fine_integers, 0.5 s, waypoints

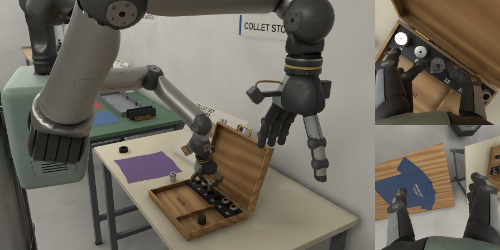R 481 -470 526, 0 0 -100, 0 100 0, 126, tips 0 -75 145, 23 74 147, 0 74 147, -23 74 147. L 609 224 76, 32 29 -90, 67 -75 0, 26, tips 0 23 144, 23 -78 145, 0 -20 146, -23 -82 144. Base. Camera 119 -951 788, 30 89 -34, 95 -32 -1
48138,-46954,52603,1,-31397,-39,12610,0,-7532,14508,2303,7365,14673,0,7365,14673,-2303,7365,14673,60888,22376,7553,-27280,-10398,-6137,2593,0,2321,14433,2303,-7842,14483,0,-2043,14563,-2303,-8186,14386,0,0,0

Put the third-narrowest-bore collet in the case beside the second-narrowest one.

48137,-46938,52608,-2,-31410,-28,12610,0,-7528,14510,2303,7360,14675,0,7360,14675,-2303,7361,14675,60921,22179,5513,-27273,-10459,-6157,1123,0,932,13940,2303,-7853,14456,0,-43,13758,-2303,-8177,14392,-7,27,-1
